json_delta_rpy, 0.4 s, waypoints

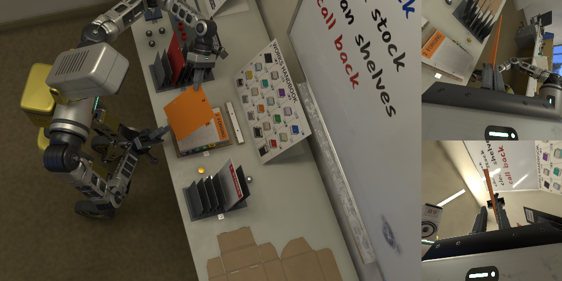R 326 32 146, 59 29 75, 59 48 -65, 21. L 432 147 330, 0 -80 -60, -60 -48 64, 1. Base. Camera 501 -643 1916, 1 35 -94, 99 15 6

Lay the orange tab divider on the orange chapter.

{"right": {"position": {"x": 25.9, "y": 12.1, "z": 33.9}, "rotation": {"roll": 0.0, "pitch": 0.0, "yaw": -0.1}, "grip": 0.13}, "left": {"position": {"x": 0.1, "y": -0.2, "z": 0.1}, "grip": 0.00}, "base": {"forward": -0.1, "left": 0.0, "turn_left": 0.0}}
